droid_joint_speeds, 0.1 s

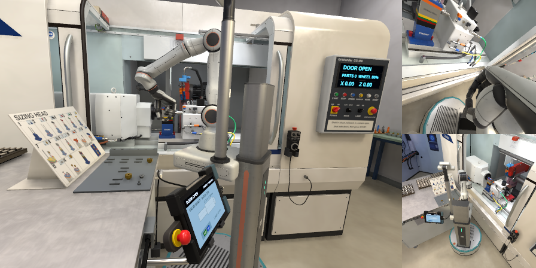R joints -18 -4 123 -60 108 95, 387 -1 1100, -11 4 -99, -29 -96 -1, 0, tips 24 56 154, 28 74 157, 9 62 97, -14 59 86, -30 57 78. Torso joints 582. Base. Camera -393 911 1273, 49 -85 -20, -86 -51 4

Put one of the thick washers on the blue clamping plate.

[0.74, 0.01, 0.21, 0.26, -0.12, -0.05, 1.00, 0.000, 0.000, 0.000, 0.000, 0.000, 0.000, 0.000, 0.000, 0.000, 0.000, 0.000, 0.000, 0.000, 0.000, 0.000, 0.000, 0.000, 0.000, 0.00]
